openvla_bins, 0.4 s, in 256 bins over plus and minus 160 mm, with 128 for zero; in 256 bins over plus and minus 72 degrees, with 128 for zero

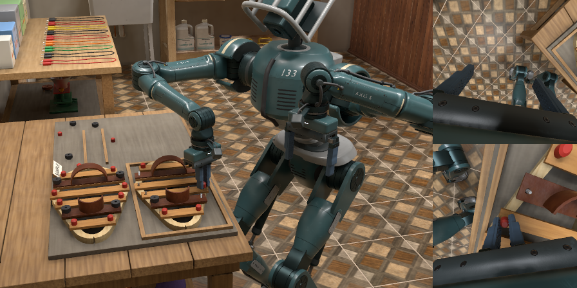R -39 119 1691, 1 92 40, -72 28 -63, 15. L 220 43 1333, -1 91 41, -69 -30 66, 110. Base. Camera 855, 0 -91 -41

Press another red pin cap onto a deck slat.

128 125 127 128 128 128 69 128 128 128 128 128 128 255 128 128 128
